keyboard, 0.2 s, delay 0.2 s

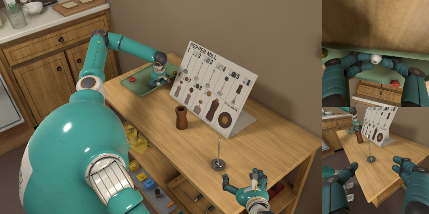R 189 802 597, -6 37 93, 100 0 6, 80, tips 0 -49 146, 12 48 147, -12 48 147. L -100 953 1361, -14 90 41, -78 16 -61, 17, tips 0 20 129, 12 -17 130, -12 -12 129. Base. Camera 960, -5 64 77, 100 8 0

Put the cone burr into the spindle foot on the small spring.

L> d1 r14 s5 x15
